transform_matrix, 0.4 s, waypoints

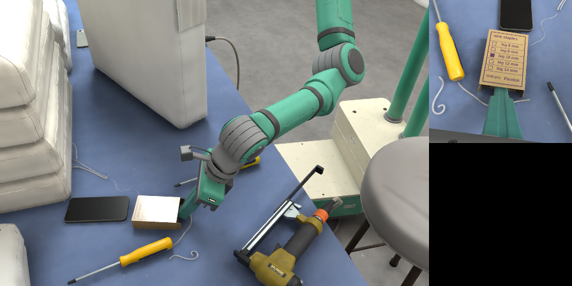R 500 580 20, 46 -8 -88, -18 -98 0, 0. Camera 485 1129 755, -8 -72 -68, -99 12 -1
matrix: 0.866 -0.183 0.465 0.500 -0.163 -0.983 -0.084 0.580 0.472 -0.003 -0.882 0.020; gripper: 0.000

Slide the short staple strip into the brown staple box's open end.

matrix: 0.866 -0.182 0.465 0.466 -0.162 -0.983 -0.083 0.586 0.472 -0.004 -0.881 0.054; gripper: 0.033
